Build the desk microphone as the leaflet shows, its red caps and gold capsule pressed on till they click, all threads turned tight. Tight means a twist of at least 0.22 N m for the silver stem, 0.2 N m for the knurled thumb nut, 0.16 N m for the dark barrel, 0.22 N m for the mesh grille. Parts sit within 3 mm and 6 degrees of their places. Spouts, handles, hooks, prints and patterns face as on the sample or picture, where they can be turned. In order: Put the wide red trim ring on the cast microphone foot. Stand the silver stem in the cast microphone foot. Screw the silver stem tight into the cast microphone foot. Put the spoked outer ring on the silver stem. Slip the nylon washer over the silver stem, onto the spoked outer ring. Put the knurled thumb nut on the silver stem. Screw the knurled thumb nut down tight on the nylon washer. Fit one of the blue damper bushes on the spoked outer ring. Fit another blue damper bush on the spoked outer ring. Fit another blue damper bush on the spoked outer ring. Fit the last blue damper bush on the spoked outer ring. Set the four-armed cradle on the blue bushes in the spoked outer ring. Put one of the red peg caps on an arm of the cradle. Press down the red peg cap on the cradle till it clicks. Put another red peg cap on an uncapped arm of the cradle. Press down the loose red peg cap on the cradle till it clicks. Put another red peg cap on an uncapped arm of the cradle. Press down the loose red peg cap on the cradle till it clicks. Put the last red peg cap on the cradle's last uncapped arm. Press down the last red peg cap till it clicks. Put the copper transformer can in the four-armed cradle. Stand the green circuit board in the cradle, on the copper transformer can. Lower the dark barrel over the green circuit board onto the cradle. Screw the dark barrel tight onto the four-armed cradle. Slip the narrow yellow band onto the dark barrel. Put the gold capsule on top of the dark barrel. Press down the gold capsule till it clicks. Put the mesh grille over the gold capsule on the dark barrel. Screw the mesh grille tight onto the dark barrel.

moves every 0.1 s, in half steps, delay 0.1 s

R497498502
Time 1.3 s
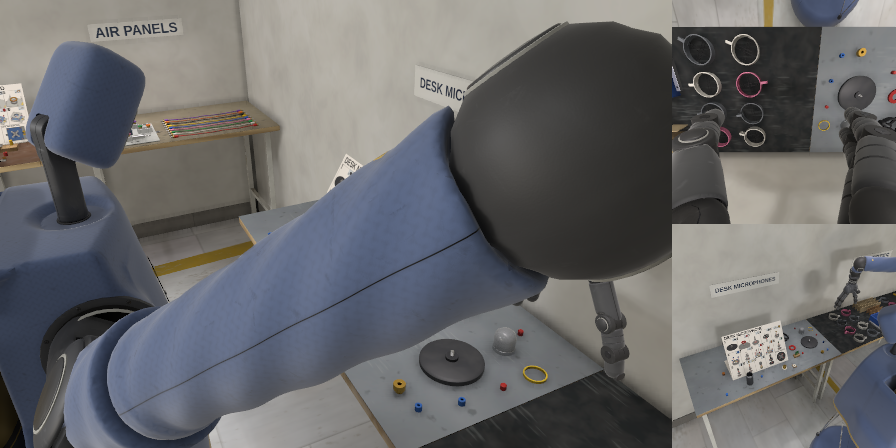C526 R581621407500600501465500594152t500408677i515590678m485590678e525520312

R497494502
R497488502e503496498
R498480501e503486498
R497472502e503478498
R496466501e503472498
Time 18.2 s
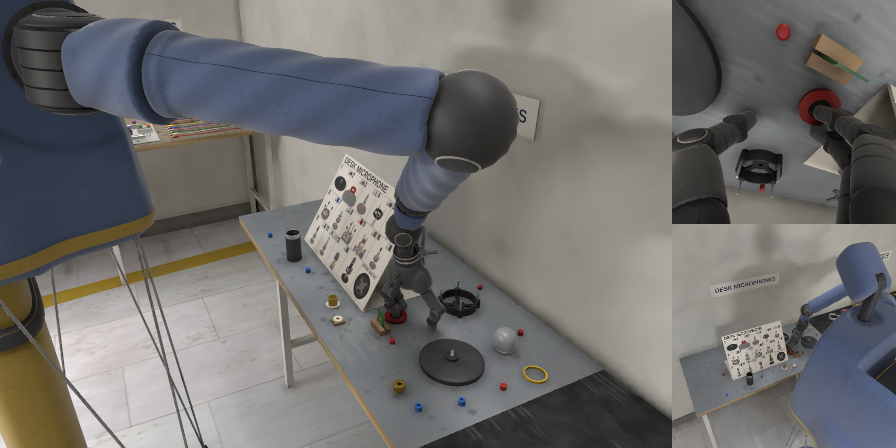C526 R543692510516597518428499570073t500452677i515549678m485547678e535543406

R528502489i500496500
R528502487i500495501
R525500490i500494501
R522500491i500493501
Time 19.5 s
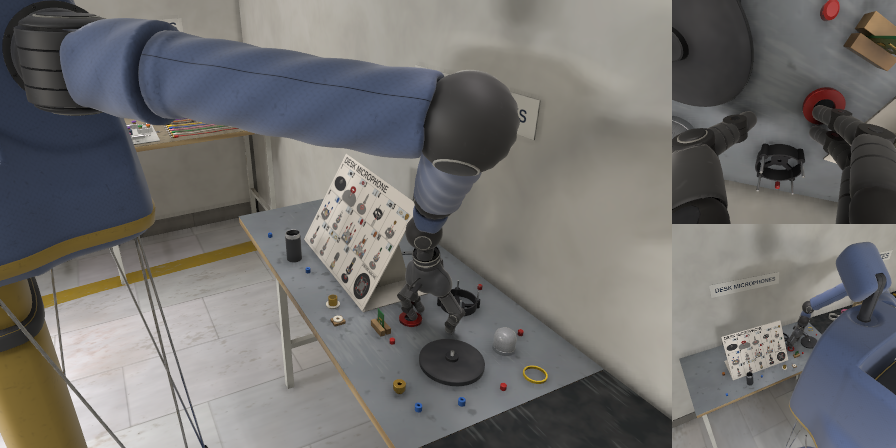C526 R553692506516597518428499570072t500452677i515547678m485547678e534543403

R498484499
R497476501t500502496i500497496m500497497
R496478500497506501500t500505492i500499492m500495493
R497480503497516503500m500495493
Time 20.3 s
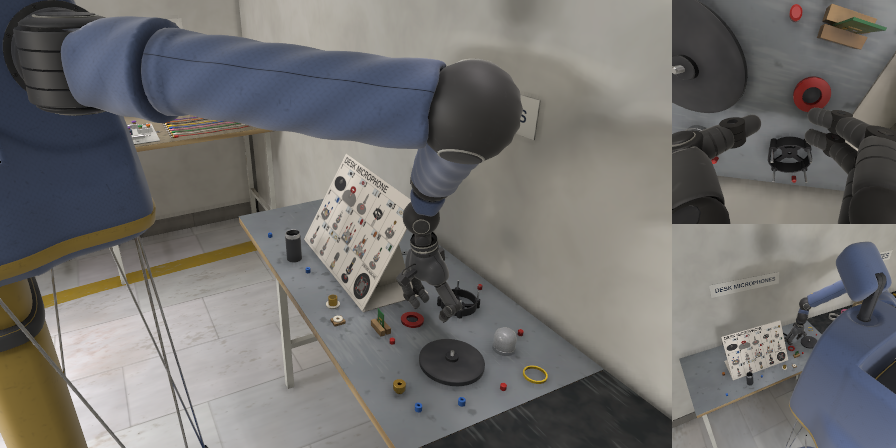C526 R552685507516598511449499586055t500460664i515537665m485538666e535540406

R463492520494576515500t500503504i500497500m500497500
R463496520496578516500t500498503i500501500m500500499
R466504517498574516500t500501500i500499500m500499500
R469510514501568515500t500498499i500501500m500501499e502524518
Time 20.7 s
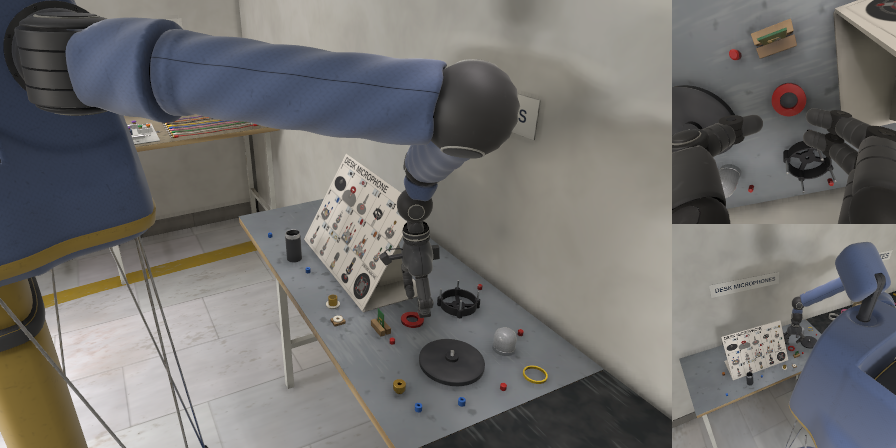C526 R544684511508600502501498600052t500461666i515536664m485536664e538542415

R479516509502552511500t500500497
R489518507502538507500
R493518502500520504500
R496514500
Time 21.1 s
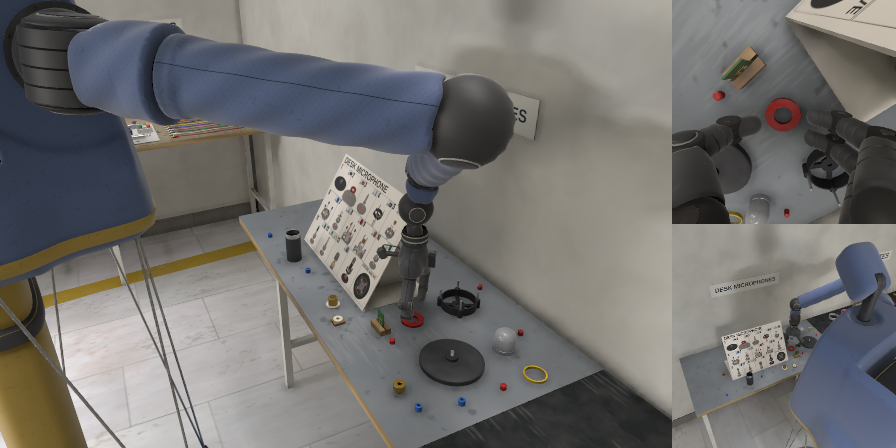C526 R541688512501600501536498593053t500461663i515536664m485537664e538547418

R497508501
R497502501
R498500499
hold
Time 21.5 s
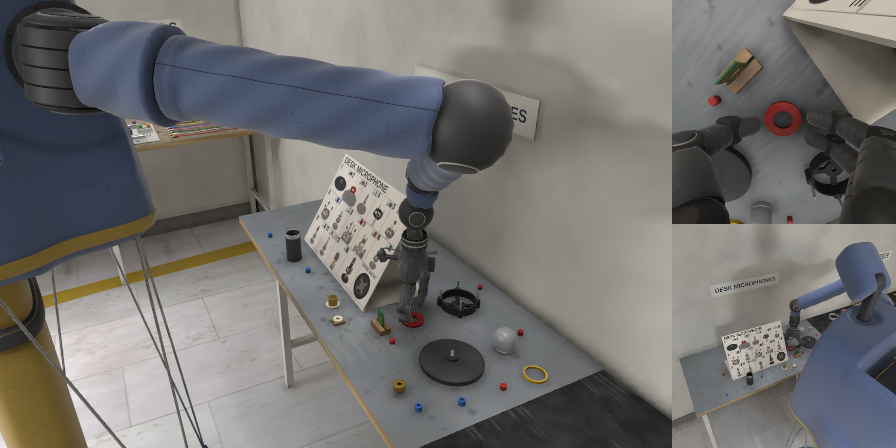C526 R541690512500600501536499593053t500461662i515536664m485537664e538548419

R498498499500502500500
hold
hold
R497498501
R500502500
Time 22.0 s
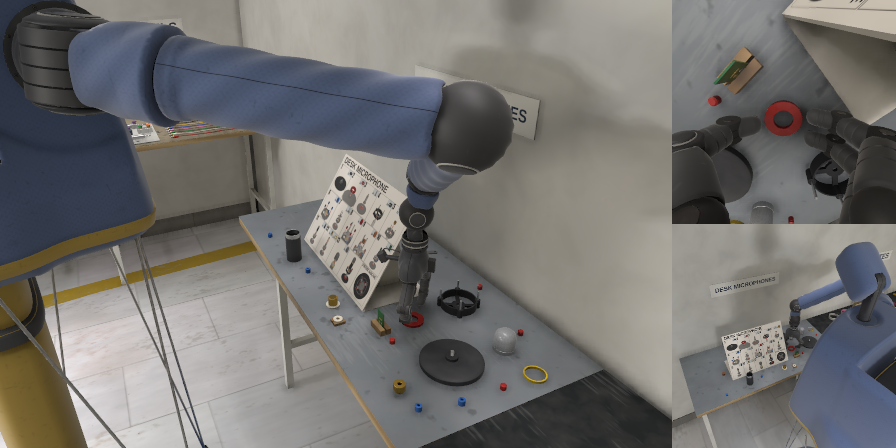C526 R541691512500600501537499593053t500461662i515536664m485537664e538549418

R500506500
R501508498
R499510497
R498510499
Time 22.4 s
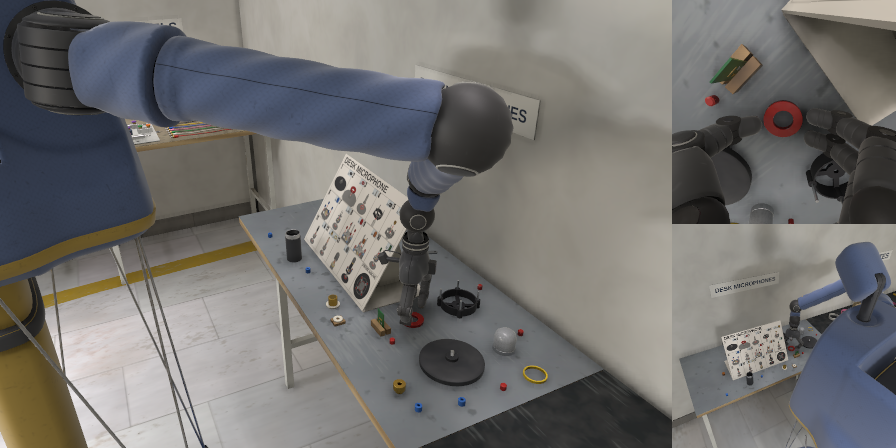C526 R541692512500600501537499593053t500461662i515536664m485537664e538550419

R500508500
R500508500
R500508500
R497508501
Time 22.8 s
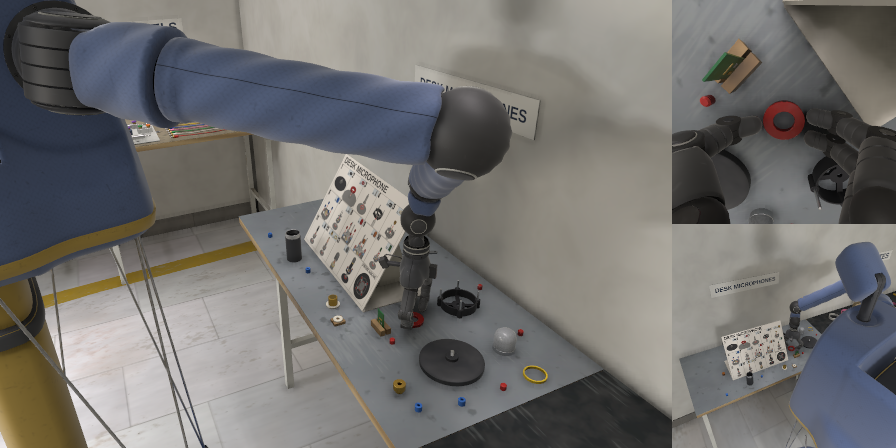C526 R542695512500600501537499593053t500461662i515536664m485537664e538551419

R497508501
R497508501e500504504
R497496501e500500500
Ri500501500e499504497
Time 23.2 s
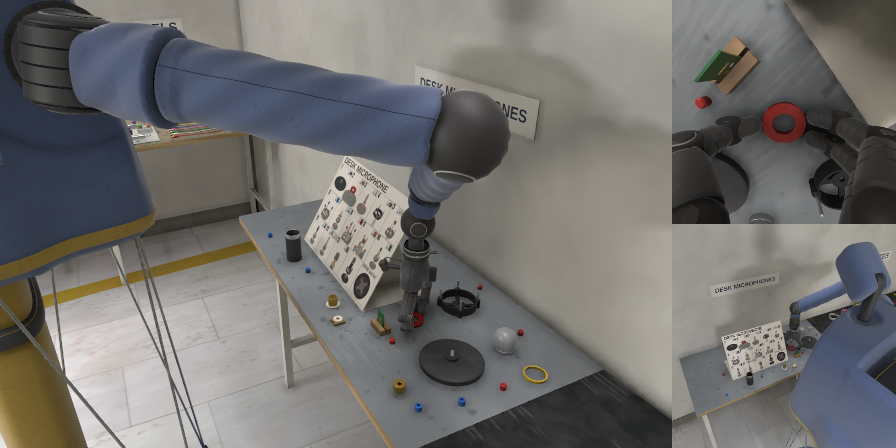C526 R542697512500600501537499593053t500461661i515536664m485537664e538552420

hold
hold
hold
hold
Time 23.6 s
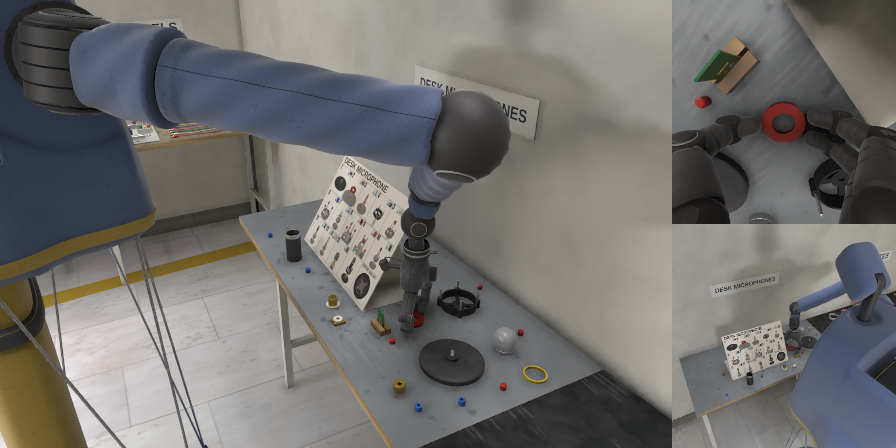C526 R542696512500600501537499593053t500461662i515537664m485537664e538552420

R497500501t500506496i500495496m500495496
R497504501
Ri500495497m500495497
Rt500497502i500501500m500501500
Rt500499502i500499500m500500501
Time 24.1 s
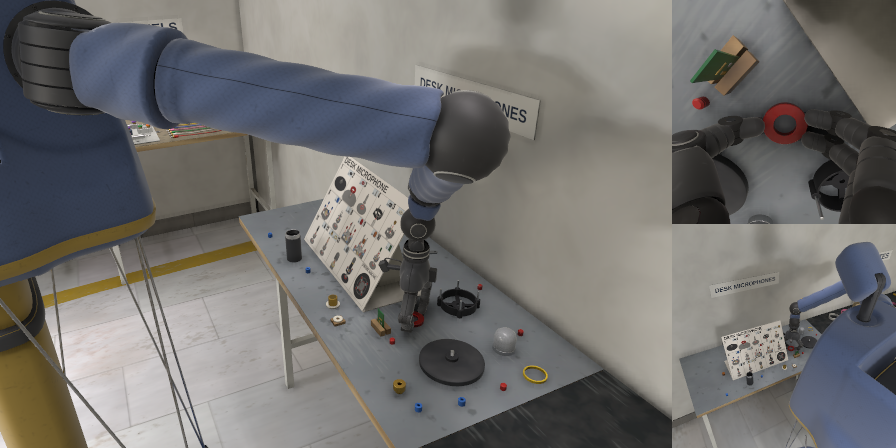C526 R542697512500600501537499593046t500465659i515533660m485533660e538552420

Rt500501502m500499500
Rt500504499i500498499m500497499
Rt500504498i500498499
Rt500503497
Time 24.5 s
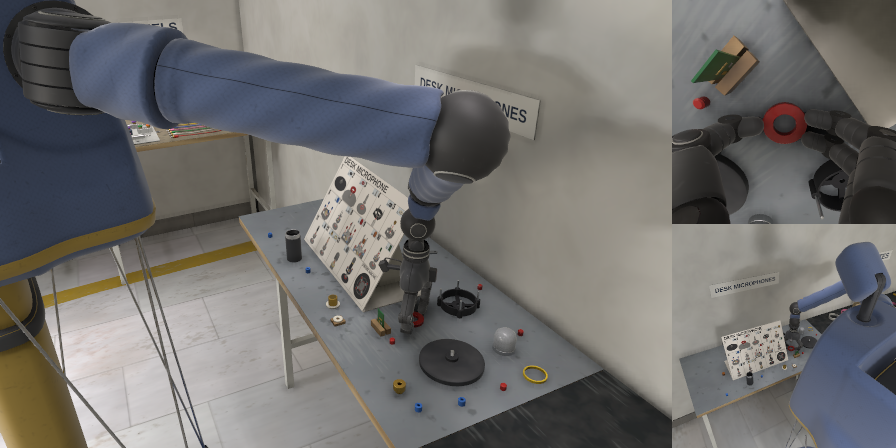C526 R542697512500600501537499593046t500464661i515533660m485533660e538552420

R498494499i500497499
R498490499
R500478494501500503500
R504466482503500503500
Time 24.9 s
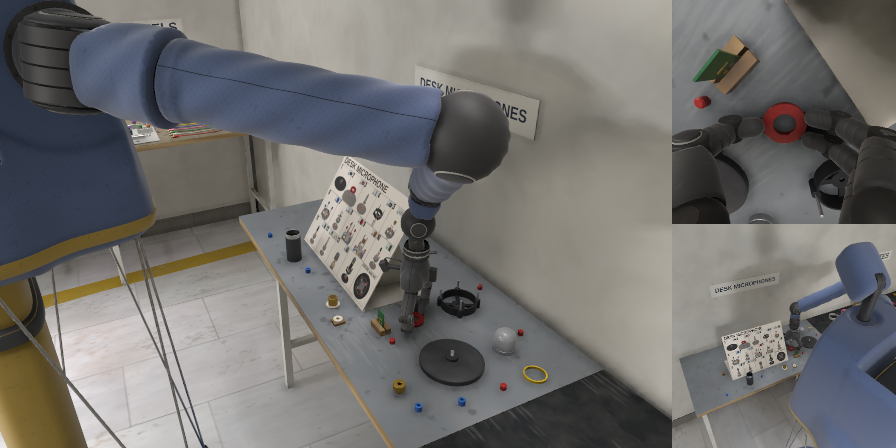C526 R542696512500600501537499593045t500465659i515533660m485533660e538552419

R514464463502500505500t500503499i500497499m500497499
R523466444504500508500t500504498
R530468430503500510500i500496499m500496499e483478432
R535468423503500510500t500505498e481474431
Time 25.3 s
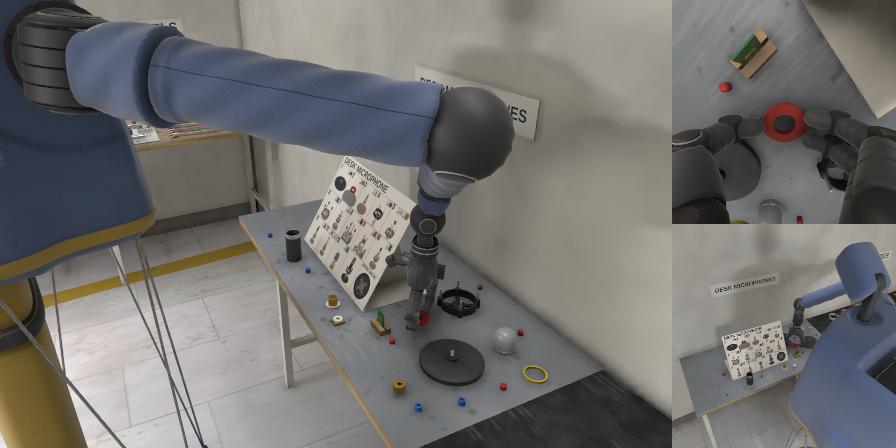C526 R545690505497600503537498593045t500465659i515533660m485533660e536548410

R536468421503500510500m500495498e478478432
R534470421503500510500i500495499e477484436
R530472426503500510500e480484446
R527474433503500510500
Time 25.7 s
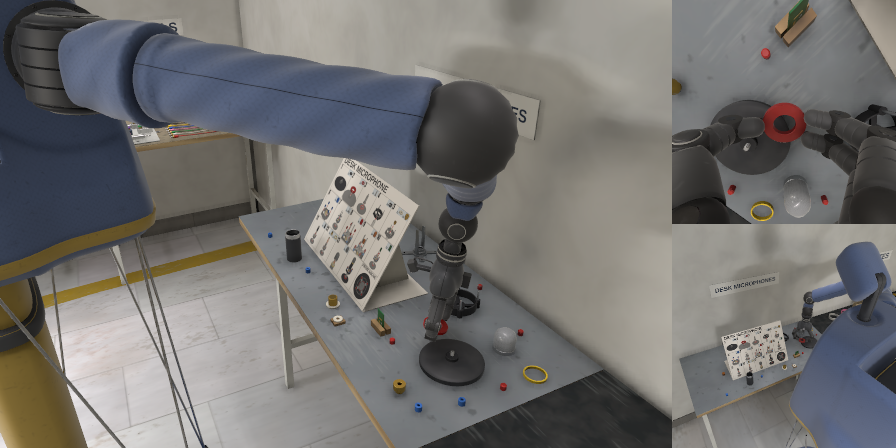C526 R552684488490599506537498593045t500465659i515533660m485533660e531543395

R525482443504500508500
R519492456502500507500
R510510474
R504518489499500502500
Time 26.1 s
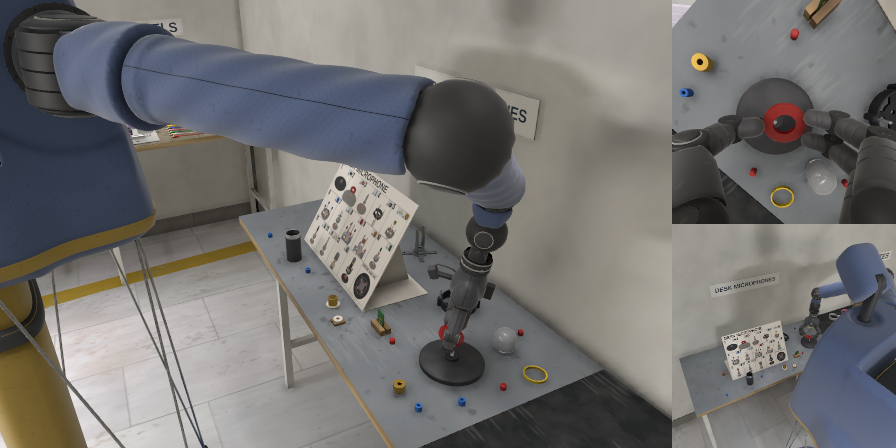C526 R558681476484598509537498593045t500465659i515532660m485533660e527541386

R499518497
R498512499
hold
R497500501
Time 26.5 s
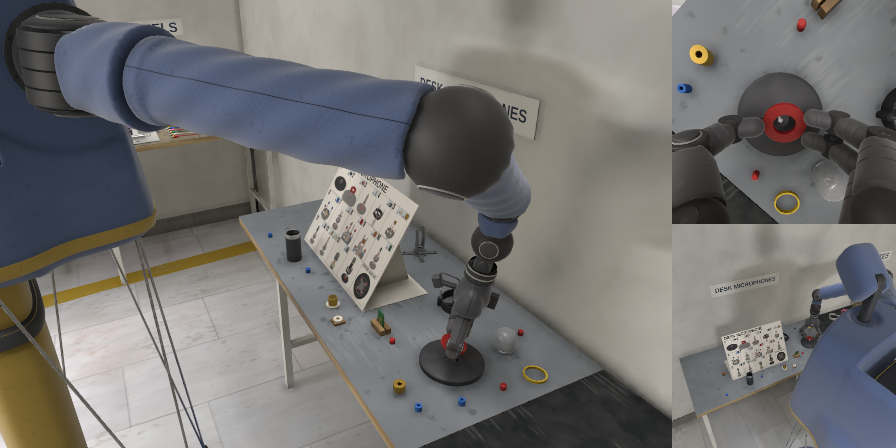C526 R559685474482598508537499593045t500465659i515532660m485533660e527543386

hold
hold
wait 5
R496498499
R497502497499500497500
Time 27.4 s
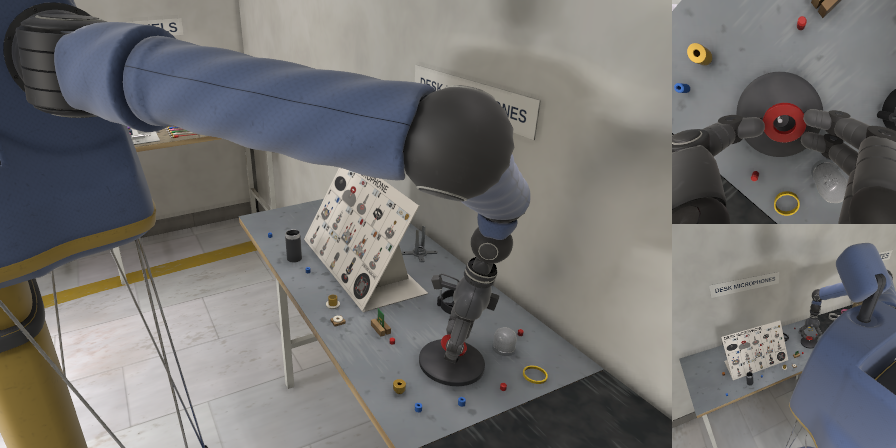C526 R559686474483598508537499593045t500465659i515532660m485533660e528543387

R497504497500500496500
R496504499500500494500
R497504497498500493500
R495506496498500493500
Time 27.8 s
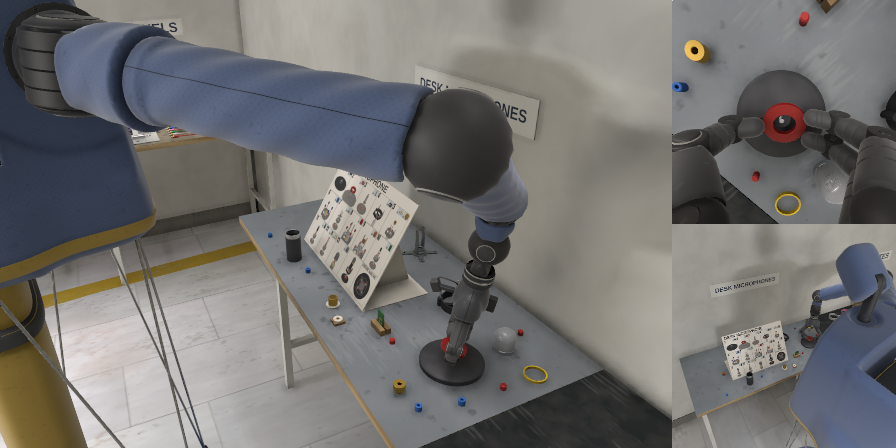C526 R559687474485599508537498593045t500465659i515532660m485533660e527544386

R497506497
R497506497500500496500
R496504499500500496500
R496504500
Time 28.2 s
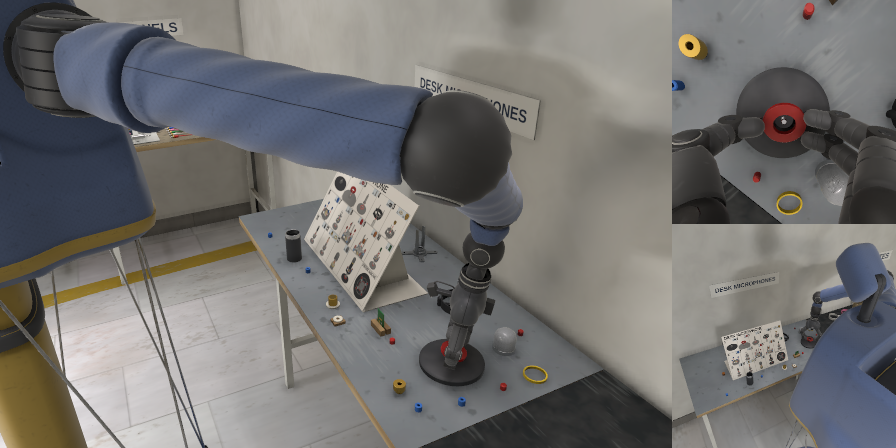C526 R559689473489599507537497593045t500465659i515532660m485533660e527544385

R495502502499500497500
R492500504500500496500
R492500504497500490500e502498505
R493500502492500482500
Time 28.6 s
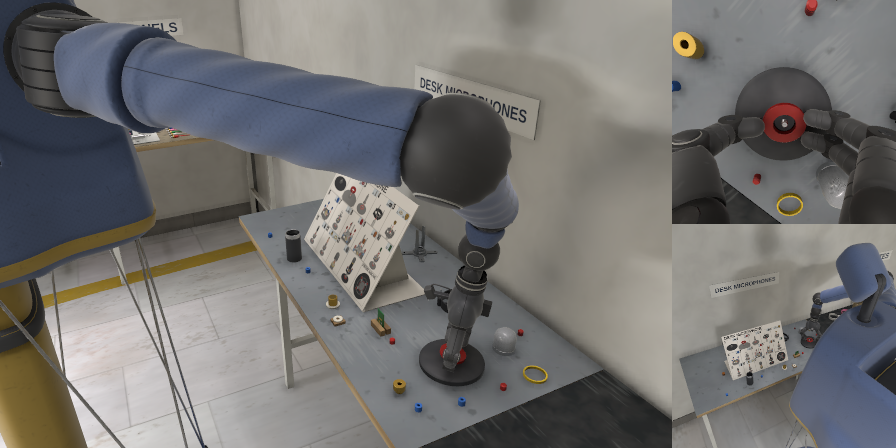C526 R558690473491599507537497593045t500465659i515532660m485533660e527545385

R493502502489500477500
R493504502491500478500
R496504500495500485500
R496502500
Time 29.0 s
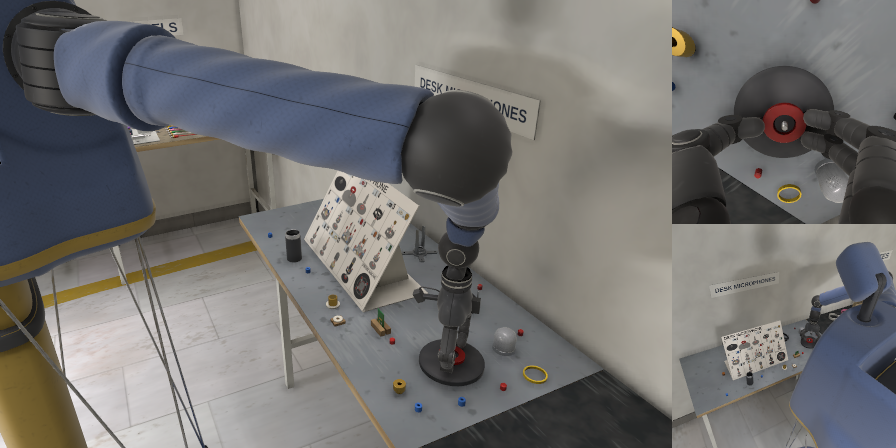C526 R558691473505600501537497593045t500465659i515532660m485533660e527544386

R497502501499500497500
R497504501
hold
R497496501
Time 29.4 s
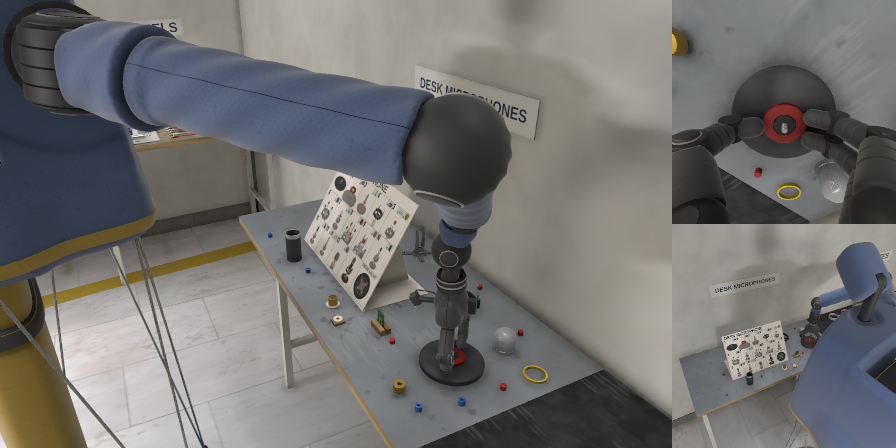C526 R558693473508600500537497593045t500465659i515532660m485533660e527545387

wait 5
Ri500496498
R496496499t500502499i500498499m500498499
Rt500500501i500501500m500501500
Rt500499502i500502500m500502500
Rt500496506i500503502m500503503
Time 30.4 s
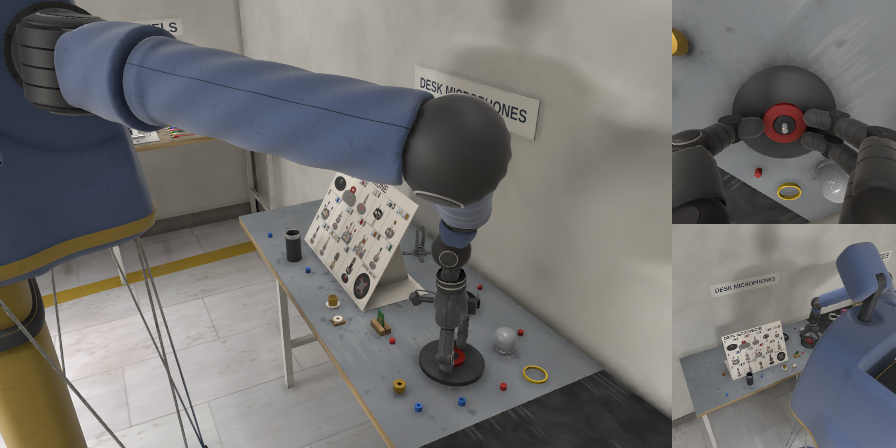C526 R558692473508600500537497593045t500465659i515533660m485533660e527545387

Rt500497504i500503501m500503503
Rt500498503i500504504m500503504
Rt500500499
hold
R499490502t500500498
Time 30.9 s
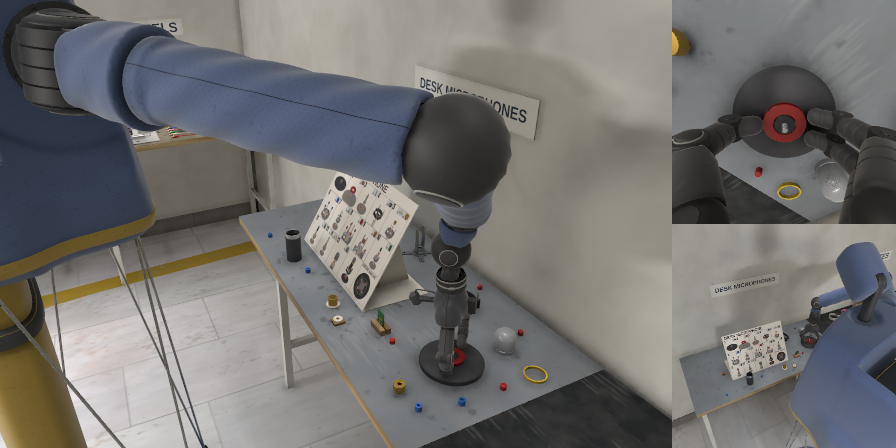C526 R558692473508600500537498593052t500463662i515537664m485537664e527545387

R499476502t500500499i500498497m500498497
R501460513t500505497i500495496m500495496
R505448527t500504497i500495496
R510450555502500501500t500502498i500496498m500496498
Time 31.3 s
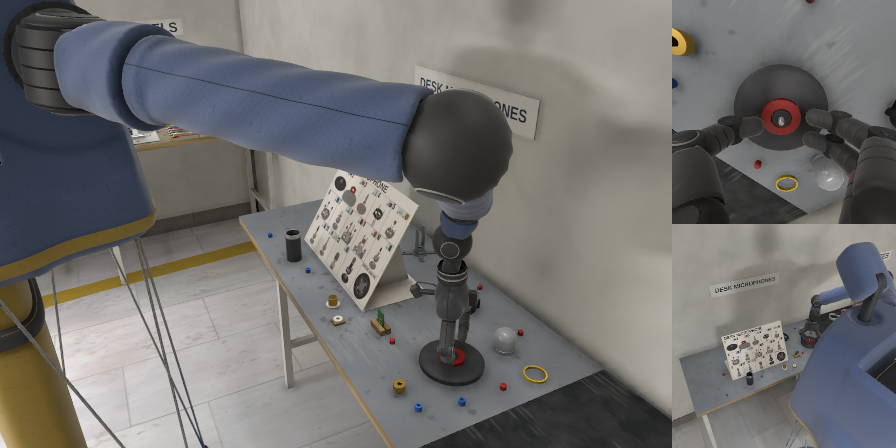C526 R558687475508600500537497593046t500466660i515534661m485534661e527544386

R516462583i500496499m500497499e529492564
R524474603t500501500i500496500m500496500
R526480608499500502500m500497500
R522484606t500502500i500501500m500499500
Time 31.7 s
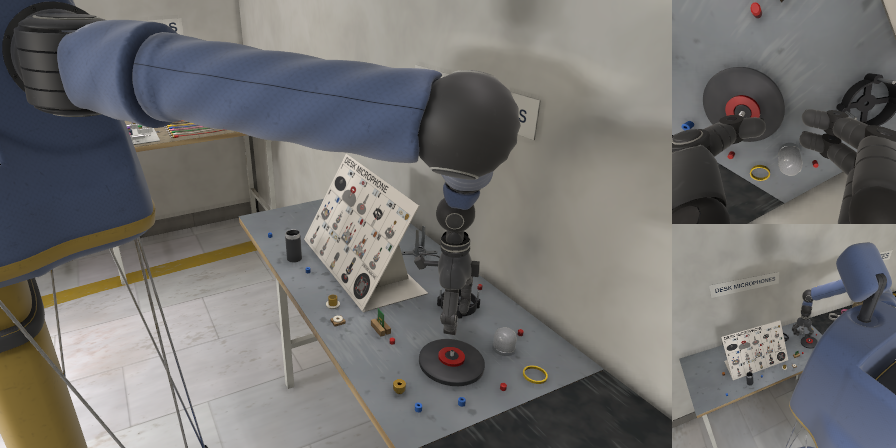C526 R562680492507600501537496593040t500467658i515530660m485530660e532541397

R521484604502500501500t500504499i500499499m500499499e527504593
R521482604t500501500i500499500m500499500e523500592
R523482605t500502499i500497499m500498499e520504595
R520482608503500499500t500503499i500496499m500496499e518504596
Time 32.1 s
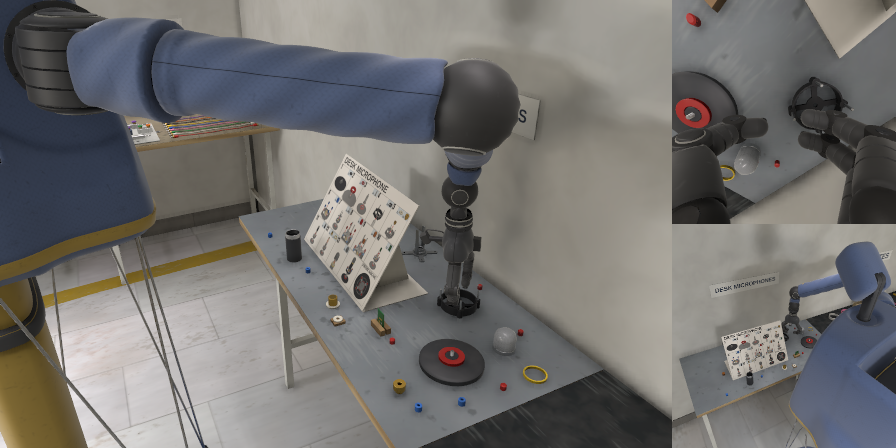C526 R568677514506600502537496593036t500470658i515529660m485529660e538542417

R513484607t500500501i500500501m500500501
R505482608502500501500m500501501
R496482607i500502501
R486484608
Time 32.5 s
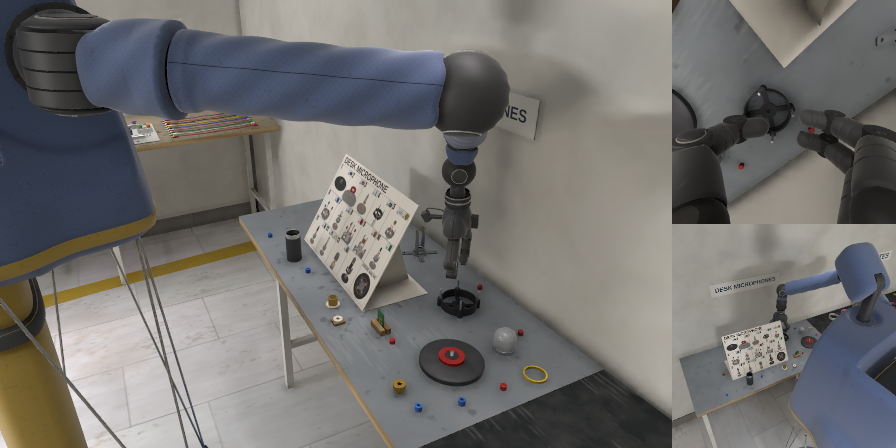C526 R571674537505600503537496593035t500470659i515528660m485528660e541542437

R475486606503500499500e499506589
R465486604e496504586
R460486601e493506587
R455488598502500501500e491510586
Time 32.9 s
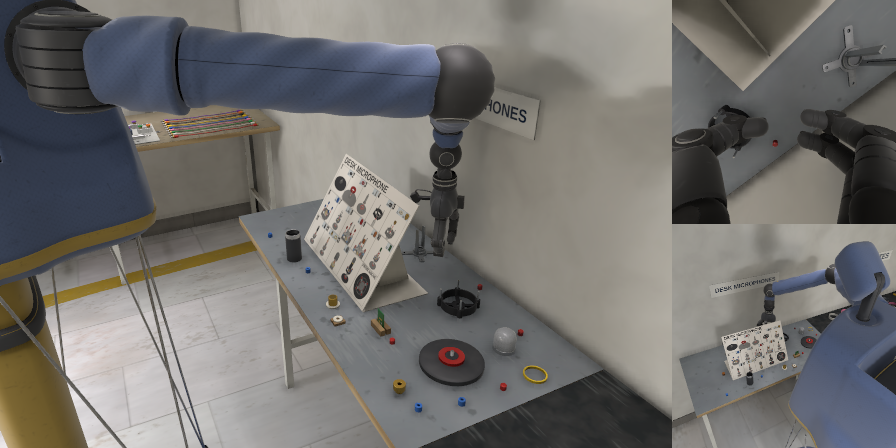C526 R566672559505600504537495593036t500470659i515528660m485528660e541543457

R453488598e488508583
R453486598e484510588
R452486600e480508589
R452486600502500501500e478508588
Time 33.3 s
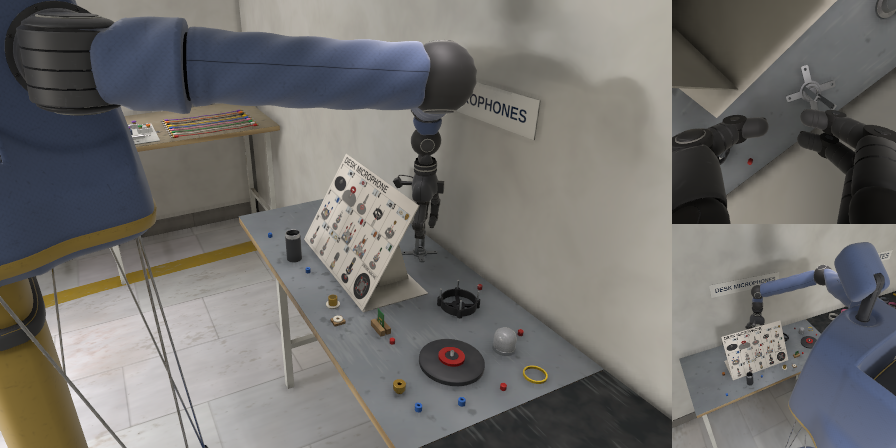C526 R556670580505600504537494593036t500470659i515528660m485528660e539544475

R450490599e474510586
R452488600e470510587
R452488600502500501500e467508588
R450488599e463508589
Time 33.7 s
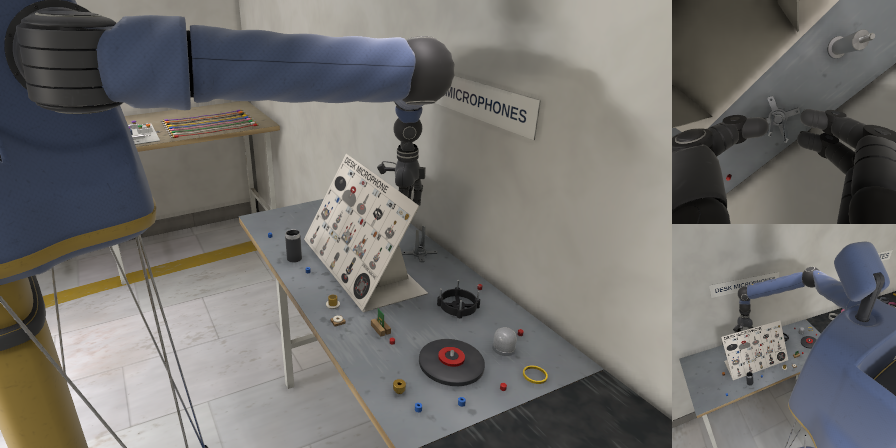C526 R547668601504600505537494593036t500470659i515528660m485528660e534545493

R451486597503498499500e461508588
R454486594503500499500e458506585
R457490586502500501500e456508584
R463494576
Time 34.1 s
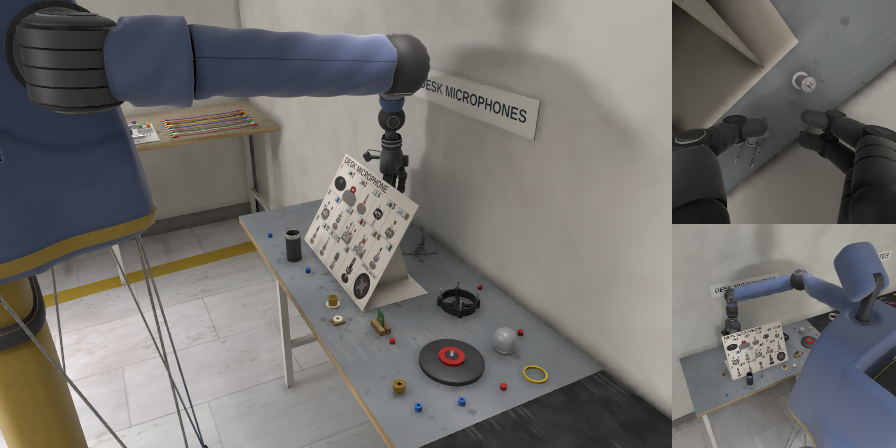C526 R537666622503600506537493593036t500470659i515528660m485528660e526546512

R469500561
R478510541503500499500
R488520521
R495522507
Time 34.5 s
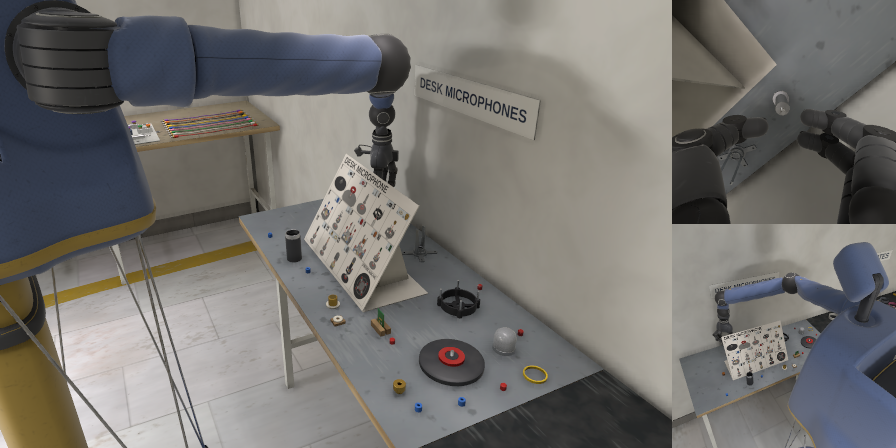C526 R532667633503600507537493593036t500470659i515528660m485528660e519547524

R497516501
R497510501
R496504500
hold
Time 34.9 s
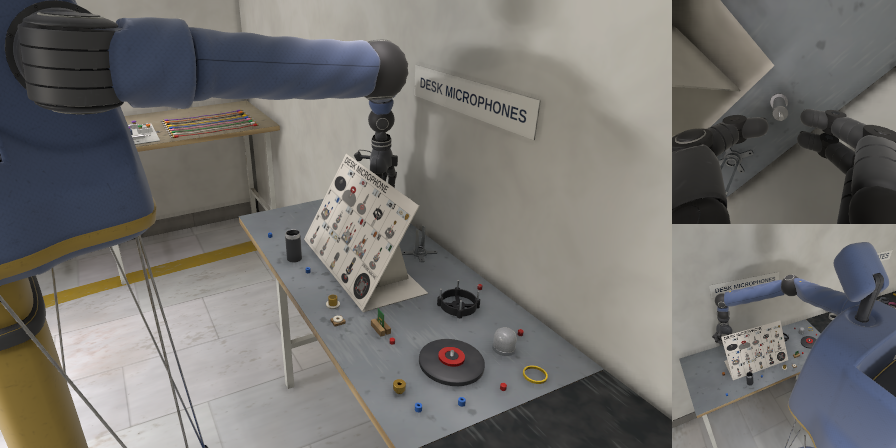C526 R532671634503600507537492593036t500470659i515528660m485528660e518550525

R496498499
hold
hold
hold
hold
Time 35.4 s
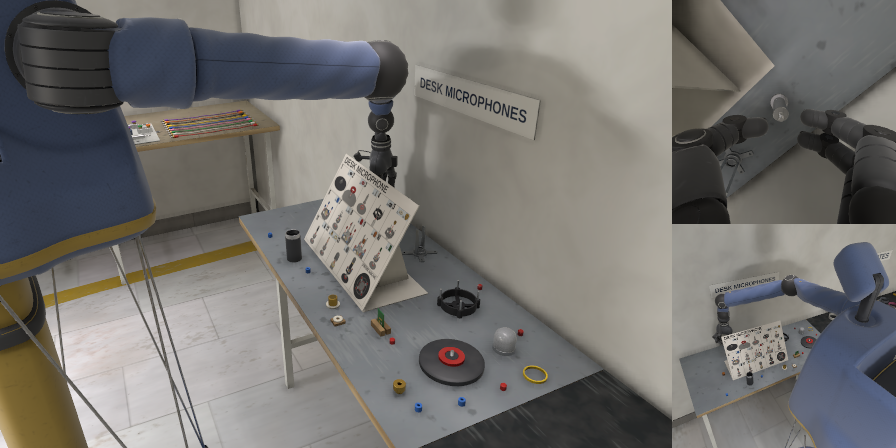C526 R532671634503600507537492593036t500470659i515528660m485528660e518550525

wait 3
R496506499
R497514497
R497528497
R498536499
R498544499e484528515
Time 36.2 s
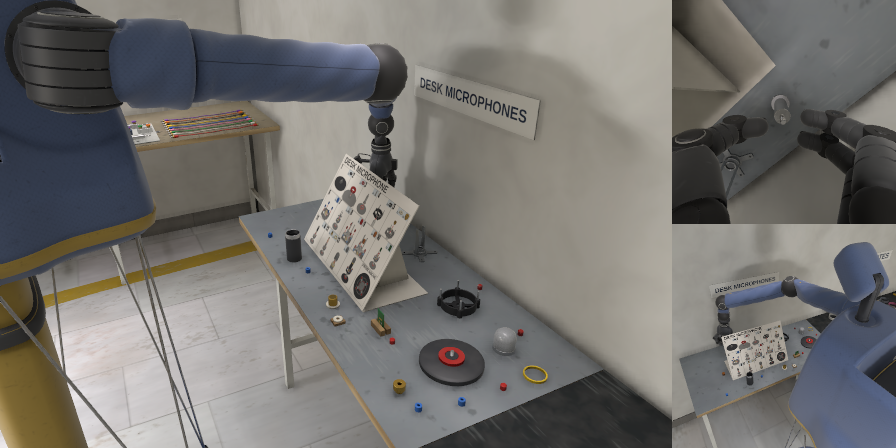C526 R532675633503600507537492593036t500470659i515528660m485528660e517553525

R498544499
R496538500
R496528500
R498514499
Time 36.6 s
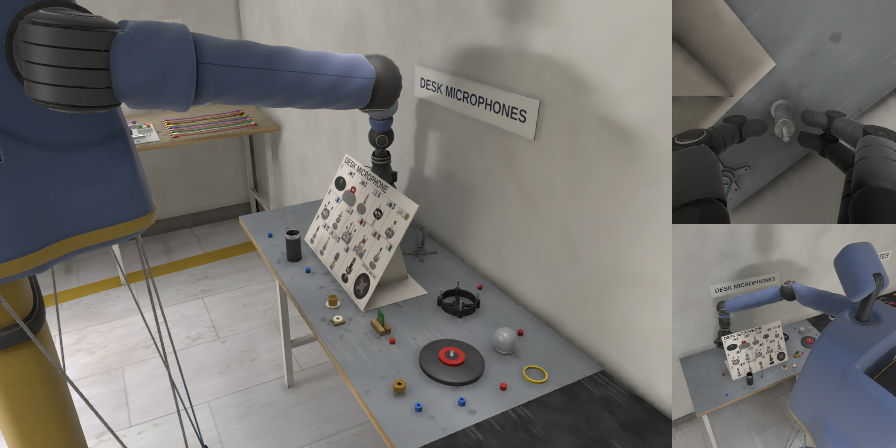C526 R532684633503600507537492593036t500470659i515528660m485528660e515558527

R498506499
hold
hold
Rt500506500i500496500m500496500
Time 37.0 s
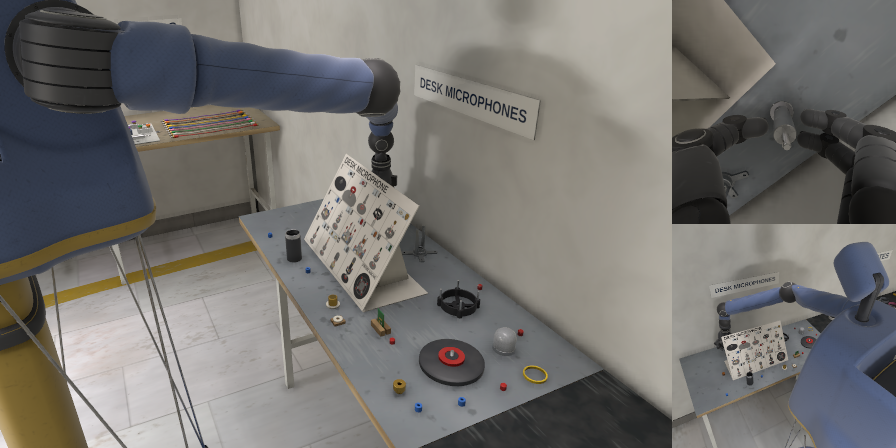C526 R532687633503600507537492593036t500470659i515528660m485528660e514560527

Ri500495500m500495500
Ri500495500m500495500
Rt500503500i500495500m500495500
Ri500495500m500495500
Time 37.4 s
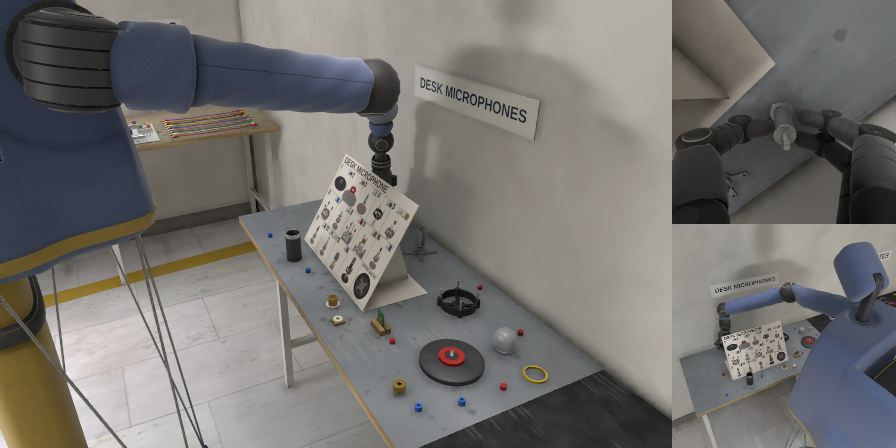C526 R532687633503600507537492593026t500475659i515524660m485523660e514560527

Rt500502500i500495500m500495500
Rt500503500i500495500m500495500
Rt500504500i500495500m500495500
Rt500499499i500495500m500495500
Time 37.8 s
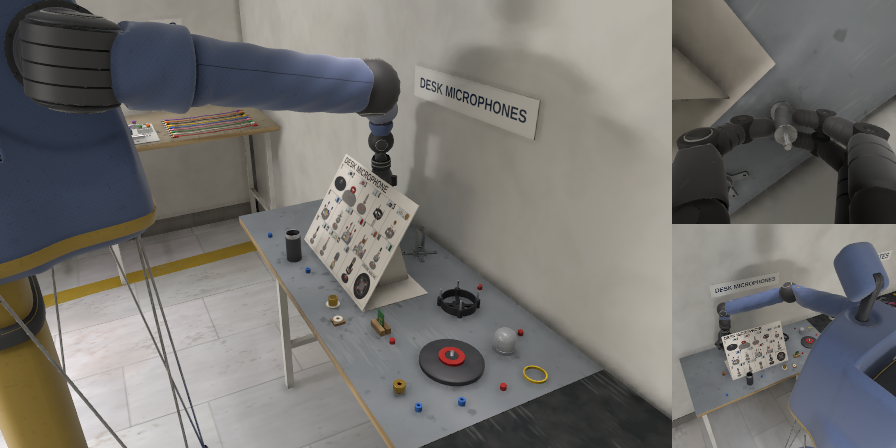C526 R532687633503600507537492593017t500478659i515518660m485517660e514560527

Ri500498500m500500499
Rt500503498i500498499m500498499
Rt500508497i500497498m500496498
R496498499t500510496i500495497m500494497
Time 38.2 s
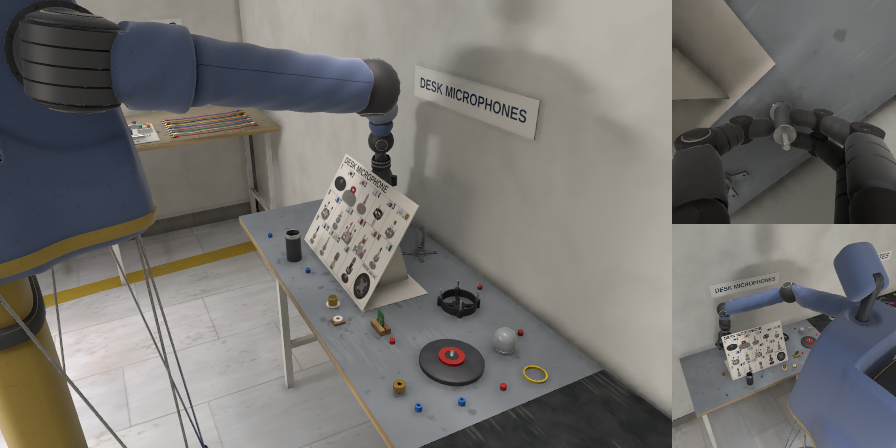C526 R532687633503600507537492593015t500478659i515515660m485516660e514560527

hold
Rt500509496i500493497m500492497
hold
hold
